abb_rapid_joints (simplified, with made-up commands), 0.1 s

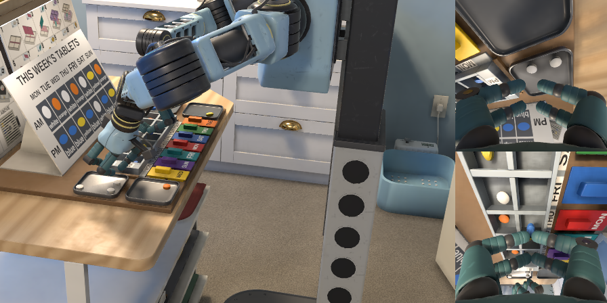R joints 59 25 -82 105 -114 77 75, 384 27 826, -1 27 -96, -100 -4 0, 1, tips 19 -9 109, 19 8 110, -19 8 109, -19 -7 109. L joints 88 70 -119 130 -131 51 143, 412 217 824, 36 -15 -92, 37 93 -1, 14, tips 19 15 109, 19 -15 109, -19 -15 109, -19 15 109. Torso joints 683. Base. Camera -84 1421 1492, 17 -88 -43, -98 -21 3
T_ROB_R: MoveAbsJ [59.1,25.0,-81.7,105.4,-114.3,76.5,75.1], v10, fine, tool0;
T_ROB_R: g_MoveTo 1.0;
T_ROB_R: Set_thumb [18.6,-8.8,109.2];
T_ROB_R: Set_index [18.6,8.4,109.6];
T_ROB_R: Set_middle [-18.6,7.5,108.5];
T_ROB_R: Set_ring [-18.6,-7.2,108.9];
T_ROB_L: MoveAbsJ [88.3,70.3,-119.0,129.8,-130.7,51.5,142.7], v10, fine, tool0;
T_ROB_L: g_MoveTo 14.1;
T_ROB_L: Set_thumb [18.6,15.3,108.8];
T_ROB_L: Set_index [18.6,-14.9,109.0];
T_ROB_L: Set_middle [-18.6,-14.7,109.4];
T_ROB_L: Set_ring [-18.6,15.0,108.8];
Set_torso [683.2];
Set_base [0.0,0.0,0.0];

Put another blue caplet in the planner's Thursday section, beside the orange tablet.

T_ROB_R: MoveAbsJ [58.6,24.8,-82.4,104.7,-114.4,75.8,72.9], v30, fine, tool0;
T_ROB_R: g_MoveTo 0.0;
T_ROB_R: Set_thumb [18.6,-6.5,108.3];
T_ROB_R: Set_index [18.6,5.6,107.7];
T_ROB_R: Set_middle [-18.6,7.1,108.2];
T_ROB_R: Set_ring [-18.6,-6.7,108.5];
T_ROB_L: MoveAbsJ [87.2,69.9,-119.4,129.1,-132.1,50.6,143.3], v50, fine, tool0;
T_ROB_L: g_MoveTo 19.7;
T_ROB_L: Set_thumb [18.6,17.7,108.8];
T_ROB_L: Set_index [18.6,-18.3,109.0];
T_ROB_L: Set_middle [-18.6,-18.1,109.3];
T_ROB_L: Set_ring [-18.6,18.3,108.8];
Set_base [0.0,0.1,0.0];
